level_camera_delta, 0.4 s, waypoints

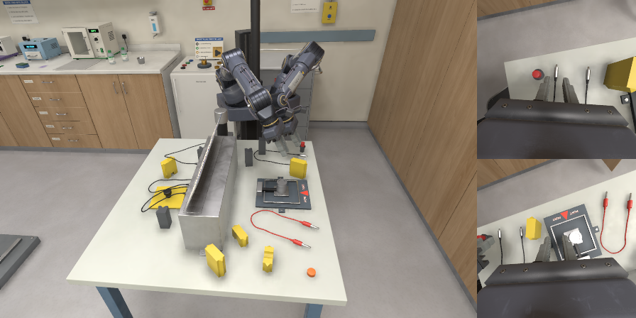R 156 586 897, 42 89 -16, -35 0 -94, 22. L 251 674 1106, 45 89 -10, -35 7 -93, 25. Base. Camera 1574, -2 57 82, 100 4 0

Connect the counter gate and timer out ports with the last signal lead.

R500500500 L524566493500500500500
